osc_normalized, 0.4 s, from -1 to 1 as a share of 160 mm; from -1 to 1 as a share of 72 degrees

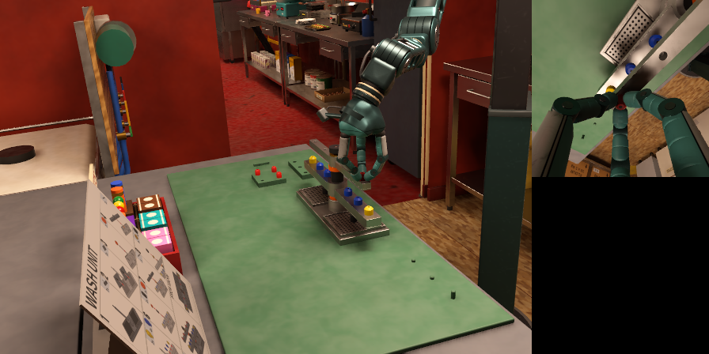R 164 608 1049, 0 1 -100, -68 -73 -1, 8, tips 0 -12 151, 11 6 151, -10 6 151. Base. Camera -92 1678 1487, 38 -85 -37, -92 -38 -9

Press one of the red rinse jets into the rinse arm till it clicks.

[0.000, -0.002, 0.059, 0.000, 0.000, 0.000, 0.74, 0.000, -0.012, 0.012, 0.009, 0.003, 0.016, -0.012, 0.009, 0.015, 0.000, 0.000, 0.000]
